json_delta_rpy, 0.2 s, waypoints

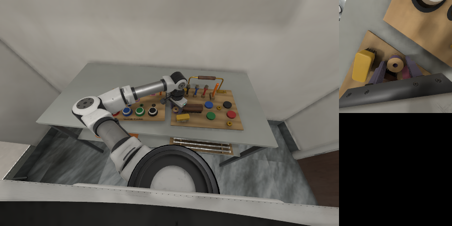R 650 -7 28, -1 0 -100, 66 75 0, 54. Base. Head 4 56. Camera 241 5 596, 56 4 -83, 7 -100 0

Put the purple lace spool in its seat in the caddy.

{"arm": {"position": {"x": -0.1, "y": -0.4, "z": -2.5}}, "base": {"forward": -0.1, "left": 0.0, "turn_left": 0.0}}
